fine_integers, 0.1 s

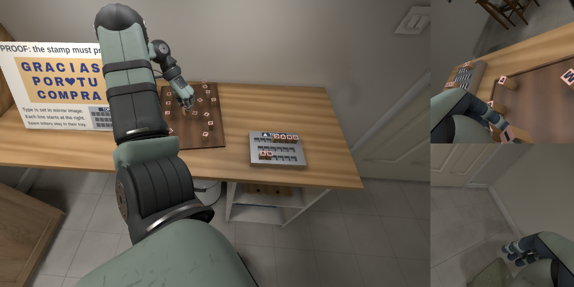R 398 -338 203, 0 0 -100, 94 -35 0, 81, tips 13 -10 103, 18 89 104, 3 90 105, -11 90 102. L 272 565 75, 0 1 -100, -31 95 1, 5, tips 12 -27 104, 13 -51 105, 6 -37 57, -9 -34 51. Base. Head 58 54. Camera 91 63 580, 31 49 -81, 85 -53 0
39820,-33817,20325,25770,17902,-9,8060,1254,-1034,10329,1774,8898,10427,331,8962,10528,-1054,8989,10218,27194,56519,7544,-5005,31002,122,490,1244,-2655,10367,1300,-5087,10527,554,-3724,5665,-855,-3399,5095,0,0,0,10127,9493

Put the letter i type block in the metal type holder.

39783,-33857,20328,25780,17911,8,8060,1251,-1032,10330,1776,8897,10428,329,8961,10529,-1056,8988,10219,28558,56100,10166,-5837,30862,111,0,1361,-3925,9943,1513,-3748,10074,550,-3718,5531,-855,-3448,4928,8,10,-4,10107,9490
